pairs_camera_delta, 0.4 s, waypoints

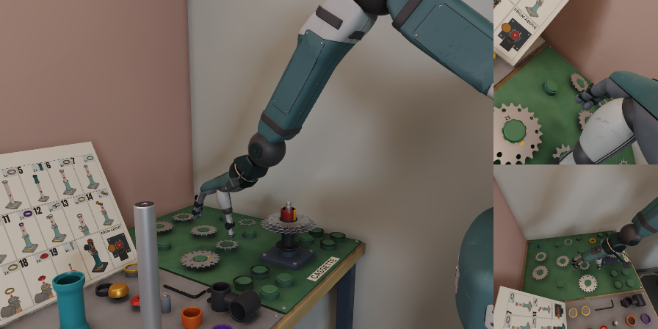R -77 134 930, -11 95 30, -75 -28 60, 96, tips 15 -10 124, 21 103 125, 4 103 125. Base. Camera 405, -1 -98 -20

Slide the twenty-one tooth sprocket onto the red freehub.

position x=-14 y=+23 z=+5 rotation rx=+0.9 ry=-1.1 rz=+0.5 thumb thumb_x=+0 thumb_y=-1 thumb_z=+0 index index_x=+0 index_y=+0 index_z=+0 middle middle_x=+0 middle_y=+0 middle_z=+0 | base forward=+0 left=+0 turn_left=+0.0
